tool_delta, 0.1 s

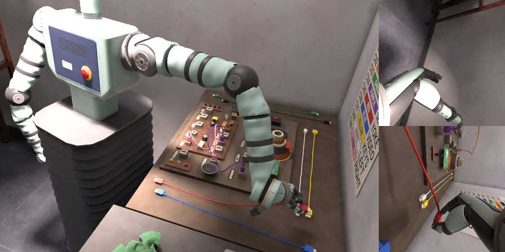R 365 719 641, 71 68 -20, 28 -1 96, 8, tips 12 25 105, 13 54 106, 6 37 54. L -527 903 1249, 53 -35 78, 35 -74 -57, 81, tips 13 10 103, 18 -89 104, 3 -90 105. Base. Camera 1613, 2 56 82, 100 -4 0

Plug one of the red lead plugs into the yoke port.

R467511477484517483492t501514495i502485495m500500499 L500500500500500500500t500500500i500500500m500500500 B500500500
